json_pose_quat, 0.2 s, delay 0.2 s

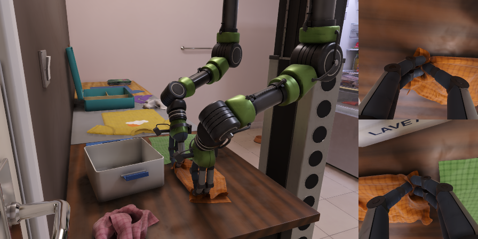R 369 0 29, 5 0 -100, 2 -100 0, 0, tips 0 -17 143, 12 -5 143, -12 -3 143. L 366 200 28, 5 0 -100, 2 -100 0, 0, tips 0 16 143, 12 5 144, -12 4 142. Base. Camera 627 792 425, -31 -91 -28, -95 32 1
{"right": {"position": [0.369, 0.000, 0.029], "rotation": [0.002, -1.000, -0.011, -0.024], "gripper": 0.000, "thumb": [0.000, -0.017, 0.143], "index": [0.012, -0.005, 0.143], "middle": [-0.012, -0.003, 0.143]}, "left": {"position": [0.366, 0.200, 0.028], "rotation": [0.001, -1.000, -0.009, -0.024], "gripper": 0.000, "thumb": [0.000, 0.016, 0.143], "index": [0.012, 0.005, 0.144], "middle": [-0.012, 0.004, 0.142]}, "base": [0.000, 0.000, 0.000]}

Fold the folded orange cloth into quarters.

{"right": {"position": [0.378, 0.000, 0.022], "rotation": [0.002, -1.000, -0.011, -0.026], "thumb": [0.000, 0.006, 0.132], "index": [0.012, -0.019, 0.135], "middle": [-0.012, -0.017, 0.135]}, "left": {"position": [0.375, 0.200, 0.022], "rotation": [0.001, -1.000, -0.009, -0.027], "thumb": [0.000, -0.008, 0.131], "index": [0.012, 0.021, 0.133], "middle": [-0.012, 0.017, 0.134]}}
